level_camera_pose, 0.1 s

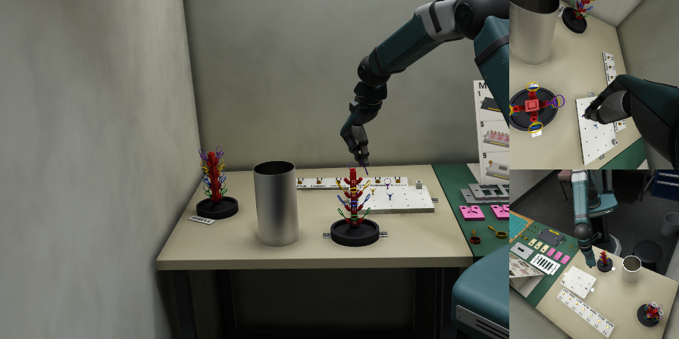R 229 491 1374, 23 95 -20, -54 29 79, 0, tips 15 41 125, 17 51 125, 7 44 68. Base. Camera 653, -3 34 94, 100 8 0
R557623593523595480446529579000t500500500i500500500m500500500 B500500500

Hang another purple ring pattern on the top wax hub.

R544617587538591480431542559000t500506498i501494498
